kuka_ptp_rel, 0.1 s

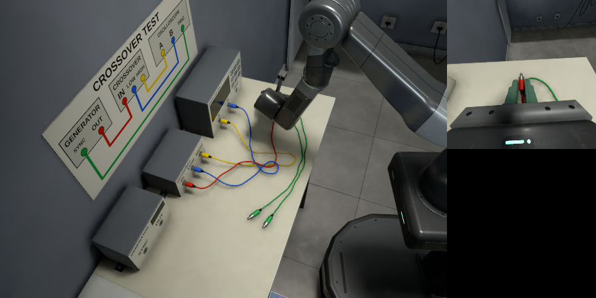R joints 29 69 91 -85 49 -27, 469 -420 18, -21 -74 -64, -96 28 0, 13. Torso joints 512. Camera 522 497 938, 12 -59 -80, -99 -8 -9

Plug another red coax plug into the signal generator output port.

PTP_REL {A1 -0.04, A2 0.02, A3 -0.06, A4 0.14, A5 -0.10, A6 -0.34}
GRIP(0.5)
